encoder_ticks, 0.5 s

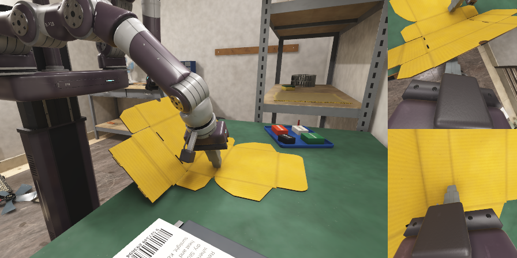R joints -5 89 -12 55 -139 -47 57, 625 -35 881, 9 49 -87, 98 11 17, 0. L joints -4 22 28 133 -31 -43 2, 399 89 1005, 52 -39 -76, -54 -84 6, 0. Torso joints 803. Base. Camera 796 -506 1126, -43 85 -29, 90 44 -2
1993,3058,1914,2676,464,1514,2701,0,2007,2303,2363,3566,1697,1554,2073,0,803,0,0,2048

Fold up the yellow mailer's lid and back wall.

1987,2947,1943,2828,520,1571,2680,0,2084,2254,2518,3639,1732,1387,1982,0,802,0,0,2048
